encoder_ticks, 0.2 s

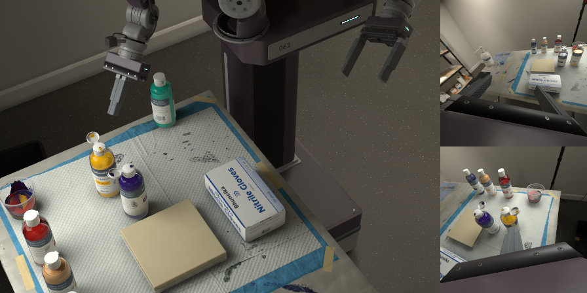R joints 123 45 136 116 45 1, 18 -556 969, 37 -59 -72, -86 -50 -3, 0. L joints -6 20 145 114 55 -13, 388 -46 1135, 40 -79 -46, -88 -19 -43, 110. Torso joints 763. Camera 1376 -936 2306, -60 31 -74, 49 87 -4
3445,2558,3599,3372,2557,2058,0,1978,2270,3698,3350,2677,1901,110,763

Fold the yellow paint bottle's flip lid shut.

3442,2585,3593,3464,2557,2006,0,1978,2270,3698,3350,2677,1901,110,763
